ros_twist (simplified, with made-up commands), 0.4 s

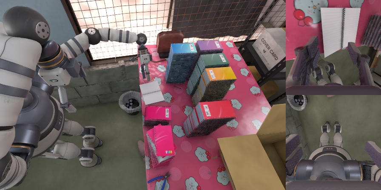R 280 -23 1168, 0 0 -100, 0 -100 0, 120. L 544 291 819, 12 -60 -79, 16 -78 61, 59. Camera 476 -285 1567, 4 51 -86, 100 -7 0

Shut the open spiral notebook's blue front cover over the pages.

right_twist: {linear: {x: 0.000, y: 0.000, z: 0.000}, angular: {x: 0.00, y: 0.00, z: 0.00}}
right_gripper: {position: 0.120}
left_twist: {linear: {x: 0.007, y: -0.007, z: -0.031}, angular: {x: -0.08, y: -0.01, z: -0.01}}
left_gripper: {position: 0.054}
